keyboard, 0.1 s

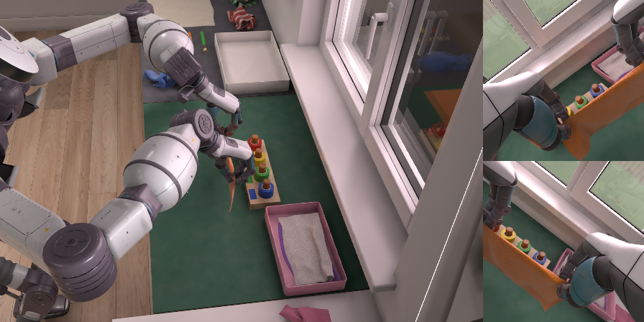R 22 1094 1082, 0 100 0, 96 0 27, 0, tips 21 52 152, 29 70 154, 6 69 153. L -10 1096 1276, 1 100 -1, -100 1 -6, 0, tips 23 -48 151, 30 -68 154, 6 -69 153. Base. Camera 1287, 3 69 72, 100 -4 0

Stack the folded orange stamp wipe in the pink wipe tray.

R> d5 s16 L> d5 s16
